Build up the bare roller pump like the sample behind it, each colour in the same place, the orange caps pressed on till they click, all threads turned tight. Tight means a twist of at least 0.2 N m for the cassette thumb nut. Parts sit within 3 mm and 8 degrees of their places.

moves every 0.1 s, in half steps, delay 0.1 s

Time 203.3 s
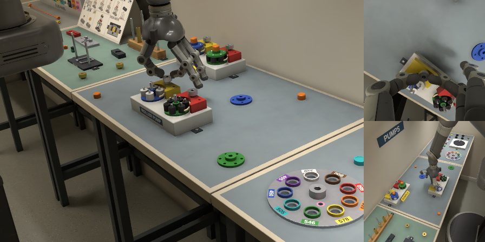C525 R477628590500600500593501463017t500477658i530595676m500518660r470600674e435470579

Rt500496500m500504500
R500502500500500500500
Rm500503500
Rt500499500i500514493r500511493
R500500500500494500500t500501500i500517491r500513492
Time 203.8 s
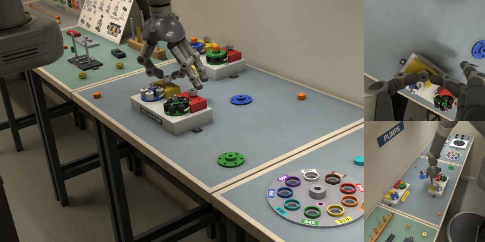C525 R477628590500600500592500461025t500474658i530595676m500522659r470601674e434471579

R500500500500468500500t500501500i500520487m500501500r500513491
R500500500500438500500i500515489r500511492
R500500500500412500500i500513490r500506495
R500500500500394500500r500507494
R500500500502386501500i500505496r500506495
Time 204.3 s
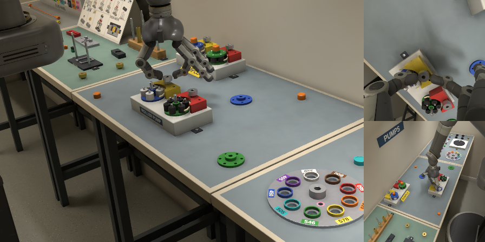C525 R477628590500600500600500504025t500474658i530619661m500523660r470617664e438470576

R500500500502386501500r500506494
R500498500500386500500
R499500502500386500500i500501499
R499500502500386500500r500505496
R498500499500386500500r500505496e523498475
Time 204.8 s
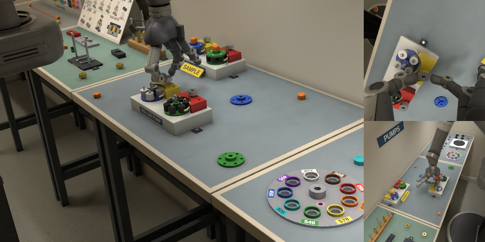C525 R477628590500600500541500591025t500474658i530624658m500523660r470620661e447468567

R498498499500388500500
R497500500502388501500
R498500499502386501500
R500500497500386500500
R500500497500388500500
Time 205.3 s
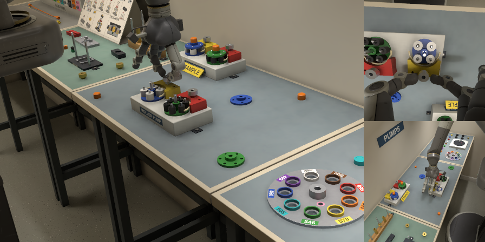C525 R477628590500600500437500577025t500474658i530624657m500523660r470625657e454468558

R498500499500388500500e521506473
R501500498500386500500
R501500498500386500500
R500500497500386500500
R498500499500390500500t500504500m500496500
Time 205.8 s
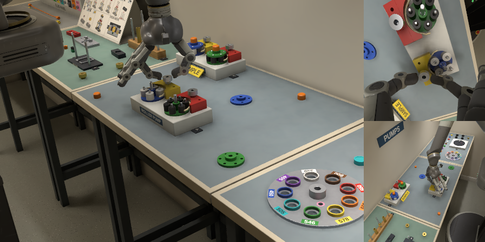C525 R477628590500600500402500479025t500474658i530624657m500523660r470625657e461470550

R500500500500404500500t500502499i500499501m500498499
R501500498500426500500t500503500i500501500m500498500
R501500498502458501500t500499501m500496501
Rt500499501
R498500499500500500500m500496500
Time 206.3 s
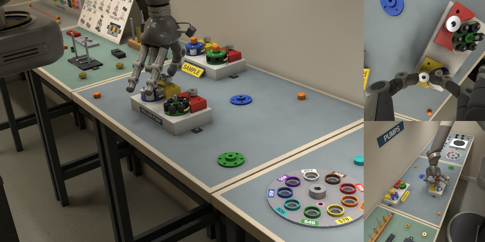C525 R477628589500600500447500415020t500476658i530626656m500520660r470625657e467472543

Rt500501500m500499500
Rt500503499i500499501m500496498r500499501
Ri500497503r500496503
Rt500504499i500496504m500495498r500495504
Ri500496504r500495504
Ri500496503r500493505
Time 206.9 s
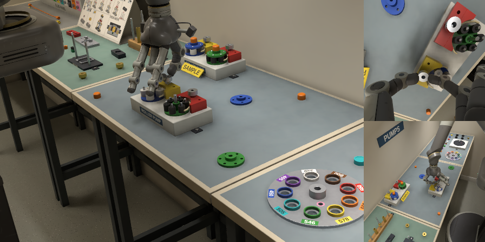C525 R477628589500600500447500415018t500476658i530622660m500518660r470621660e467472543

Rm500495498r500493505
R500502500500504500500i500498501r500494504
R499502502500530500500i500496503
R499502502500562500500i500495503
R499502502500590500500
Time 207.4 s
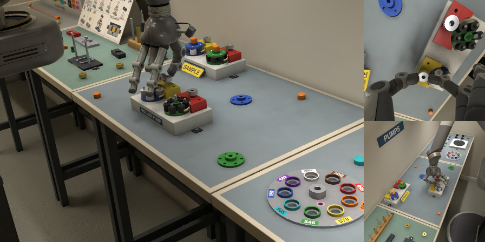C525 R477628589500600500439500421018t500476658i530616664m500518660r470613666e466472543

R499502502500608500500
R499502502499616502500e472490542
R500502503499618502500
R500502503498616499500
R502502501498614499500
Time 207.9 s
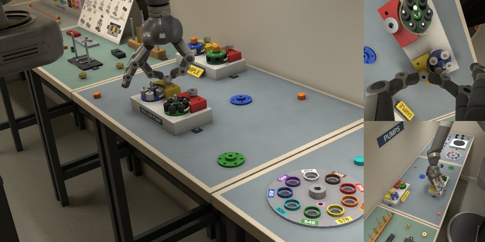C525 R476628590499600500400499509018t500477658i530612666m500518660r470613666e459469552

R502502501500616500500
R502502501500616500500
R503502500500614500500
R503502500500614500500
R503502500500616500500
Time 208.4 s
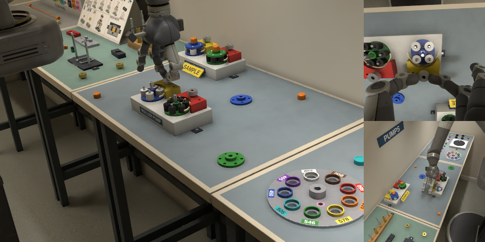C525 R476628590500600500463500593018t500477658i530612666m500518660r470613666e452468561

R504502498500616500500
R504502498500614500500
R504502498500614500500
R502502497500616500500
R502502497500616500500
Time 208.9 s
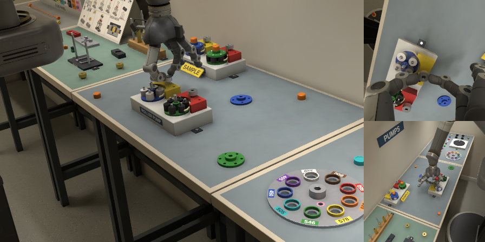C525 R477628590500600500566500575018t500477658i530612666m500518660r470613666e445468568

R501502496499616502500e465510541
R501502496499612502500
R501502496498596499500
R500502497498576499500m500496498
R500502497500544500500t500501499m500499499
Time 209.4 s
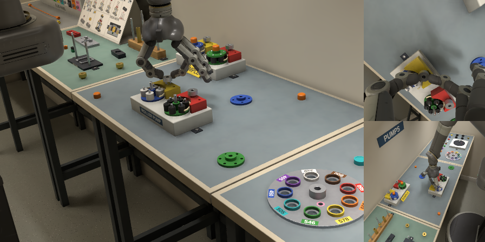C525 R477628590500600500598500480018t500477658i530612666m500518660r470613666e436470578

Rt500499500m500501500
Rt500497500m500502500
Rt500496500m500504500
hold
Rt500499500i500504497m500504500r500504497
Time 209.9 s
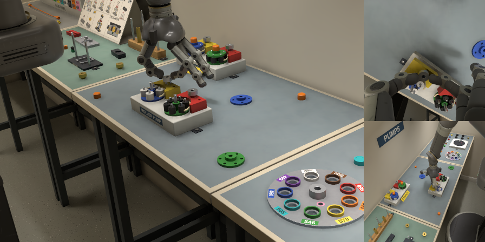C525 R477628590500600500592500461022t500475658i530612666m500520660r470613666e435471579

Ri500508494m500502500r500508495
R500500500500496500500i500509494r500509494
R500500500500470500500i500507495r500507495
R502500501500438500500i500505496r500504497
R502500501500410500500
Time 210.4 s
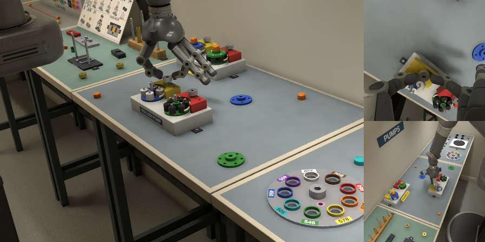C525 R477628590500600500596500471026t500474658i530622659m500523660r470622659e435470579

R500500500500392500500i500504496r500502498
R500500500500386500500
R500500500500386500500
R500500500500386500500i500503497
R499500502502386501500
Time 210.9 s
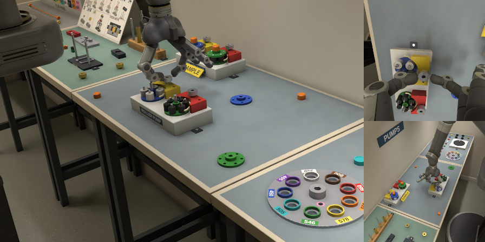C525 R477628590500600500576500565026t500474658i530621660m500523660r470624657e443468571

R499498502502386501500
R498500499500388500500i500503497
R498500499500388500500
R498500499500386500500
R498500499500386500500i500503497
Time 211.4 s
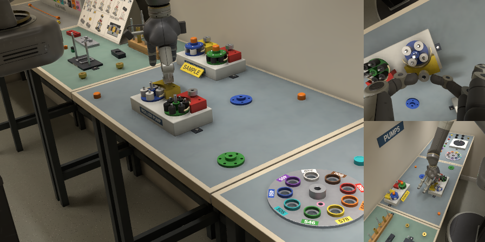C525 R477628590500600500476500597026t500474658i530620661m500523660r470624657e451468562

R498500499500388500500
R498500499500388500500i500503497e522504472
R500500497500386500500i500503497
R500500497500386500500i500503497
R501500498502386501500i500503497
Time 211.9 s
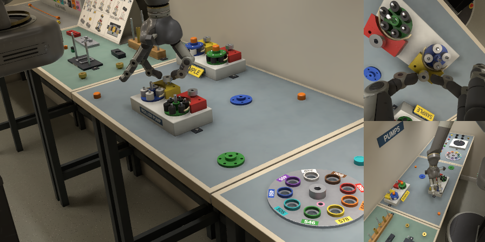C525 R476628590500600500403500522026t500474658i530618663m500523660r470624657e458469554

R500502497502386501500
R501500498500390500500t500505500i500508493m500496500e522510472
R501500498500404500500t500502499m500497499r500499501
R500500500500424500500t500503500m500497500r500500499
R500500500500458500500t500499500m500495500r500500499
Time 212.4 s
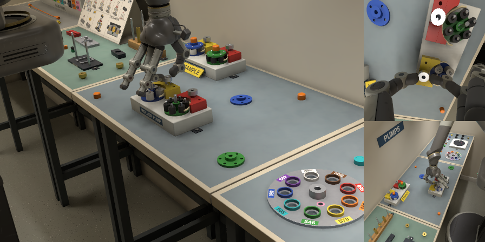C525 R477628589500600500437500422021t500476658i530620662m500521660r470624657e466472543

Rr500501499
Ri500504496m500495500
Rt500502499m500498499r500500501
Rt500504499i500501499m500497498r500496504
Ri500499500r500493506
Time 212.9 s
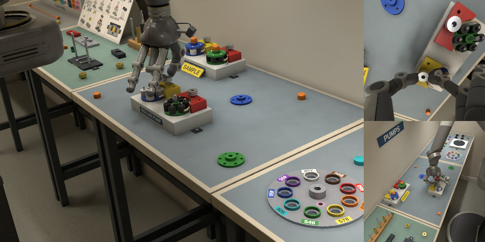C525 R477628589500600500447500415019t500475658i530620661m500518660r470625656e467472543

Rt500504499i500499501m500495498
Rr500495504
Rr500495504
Ri500501499r500495504
R500502500500504500500
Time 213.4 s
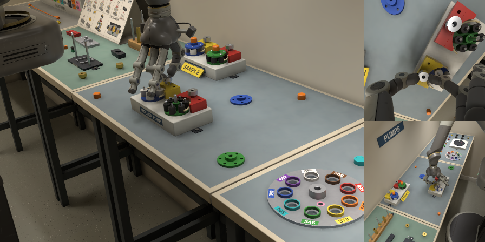C525 R477628589500600500447500415018t500477658i530618663m500518660r470617663e467472543

R500502500500530500500
R500502500500562500500i500498501
R500502500500590500500
R499502502500608500500i500497502
R499502502500616500500i500496503
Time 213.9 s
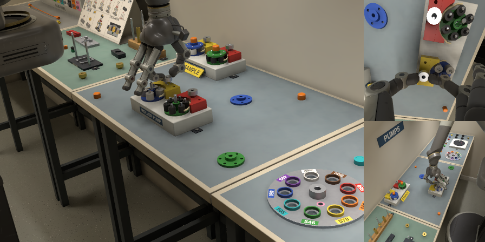C525 R477628589500600500416500445018t500477658i530616664m500518660r470614666e464471546

R500502500500616500500
R502502501499616502500e472494539
R502502501499616502500
R502502501500616500500
R502502501500616500500
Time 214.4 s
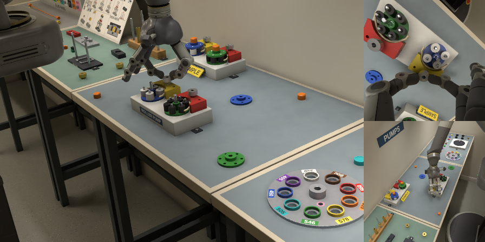C525 R476628590499600500413499550018t500477658i530612667m500518660r470614666e456469556

R503502500500614500500
R503502500498616499500
R503502500498616499500
R504502498500616500500
R504502498500616500500
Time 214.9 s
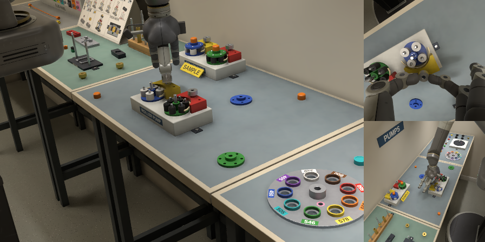C525 R477628590500600500506500600018t500477658i530612667m500518660r470614666e449468564

R502502497500616500500
R502502497500614500500
R502502497500614500500
R501502496500616500500
R501502496500614500500
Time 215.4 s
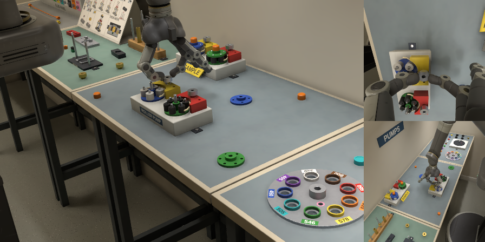C525 R477628590500600500592500540018t500477658i530612667m500518660r470614666e442469572

R500502497500598500500
R500502497500576500500t500502499m500497499
R500502497500542500500t500501500m500499500e484508520
Rt500499500m500501500
R500502500t500498500m500503500
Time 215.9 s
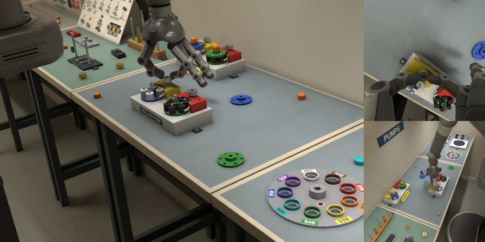C525 R477628590500600500592500461018t500477658i530612667m500518660r470614666e435470579

Rt500496500m500504500
R500502500
Rt500498500i500502499m500503500r500501499
Ri500507495r500506495
R500500500500496500500t500501500i500509493m500502500r500508493
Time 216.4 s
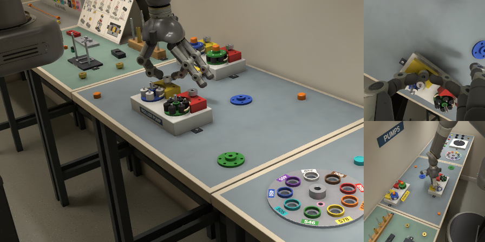C525 R477629590500600500592500461025t500473658i530613667m500522660r470614666e435471579

R500500500500468500500i500508493r500508493
R500500500500438500500i500506494r500506495
R500500500500412500500i500504496
R502498501500392500500
R502498501500386500500i500502499
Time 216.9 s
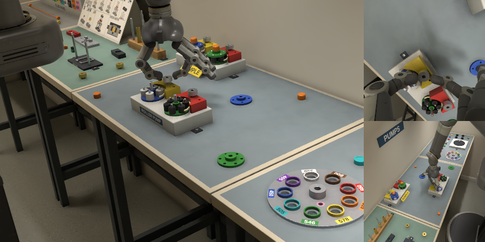C525 R477629590500600500600500504026t500474658i530623658m500523660r470624658e439470576

R499500502500386500500
R498502499500386500500
R500502500500386500500
R500500500500386500500r500501500
R497500500500386500500
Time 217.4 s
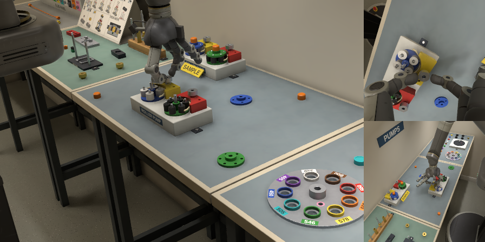C525 R477629590500600500541500591026t500474658i530625657m500524660r470624657e447468567

R498500499500386500500
R498500499500386500500
R498500499499388502500
R498500499499388502500
R501500498502386501500e524504470
